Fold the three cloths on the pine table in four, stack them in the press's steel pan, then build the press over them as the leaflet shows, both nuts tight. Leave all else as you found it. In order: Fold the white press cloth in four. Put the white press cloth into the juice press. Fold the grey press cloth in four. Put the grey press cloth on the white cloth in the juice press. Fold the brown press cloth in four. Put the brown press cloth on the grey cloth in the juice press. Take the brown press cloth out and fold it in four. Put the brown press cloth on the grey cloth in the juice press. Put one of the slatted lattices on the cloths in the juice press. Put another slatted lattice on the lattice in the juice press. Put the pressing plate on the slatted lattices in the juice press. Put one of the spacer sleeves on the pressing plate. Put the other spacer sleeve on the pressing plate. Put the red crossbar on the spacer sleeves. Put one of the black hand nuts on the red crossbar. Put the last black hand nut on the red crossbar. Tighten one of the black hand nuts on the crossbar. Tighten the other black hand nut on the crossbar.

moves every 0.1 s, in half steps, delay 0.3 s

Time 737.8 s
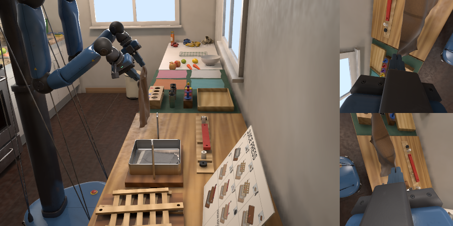C523 R459600589551572546585450484002e359596566 L461600645556582486417556498002e365596674

R483504503497502497500 L483504505
R466510505496502496500 L466510508501500499500
R455516508493504496500 L453514512503500497500
R450520506492504494500 L450518515503498497500
R457524505492504494500 L459524512501498496500
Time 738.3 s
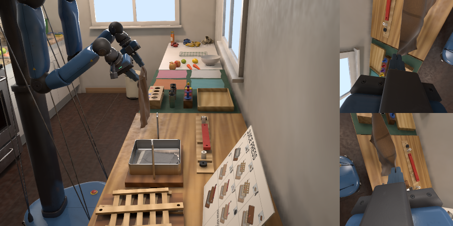C523 R456602589553572544584448484002e354596566 L458602646556582486417556498002e360596675

R473528504490504496500 L474528508503500497500
R494532503492504500500 L493530504503500500500
R508536500493502504500 L508534500501500504500
R520538498493500507500 L521538499501500507500
R527536499491500508500 L527536499500500508500
